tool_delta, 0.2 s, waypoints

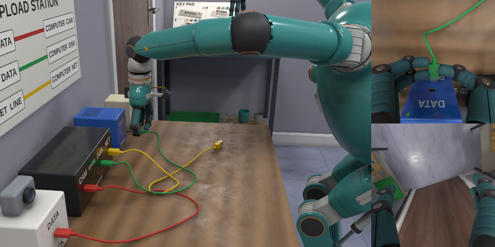R 228 175 1695, 0 100 0, -39 0 -92, 126, tips 0 -75 146, 12 74 147, -12 74 147. L -122 428 976, -2 100 3, -19 3 -98, 11, tips 0 16 129, 12 -12 131, -12 -12 131. Base. Camera 474, 0 38 93, 100 -1 0

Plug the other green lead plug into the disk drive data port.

R500500500 L496500498500500500489t500486492i500513492m500511494 B500500500
